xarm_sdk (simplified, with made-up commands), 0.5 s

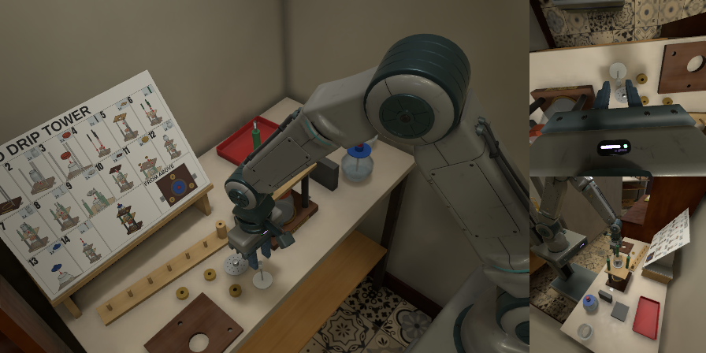R 502 160 91, 0 0 -100, -5 100 0, 28. Camera 88 473 844, 54 -46 -70, -69 -72 -7
arm.set_servo_cartesian([501.8, 160.2, 91.1, 179.8, -0.2, -177.3])
arm.set_gripper_position(213)

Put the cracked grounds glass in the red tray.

arm.set_servo_cartesian([512.6, 106.5, 191.2, 180.0, 9.5, -177.2])
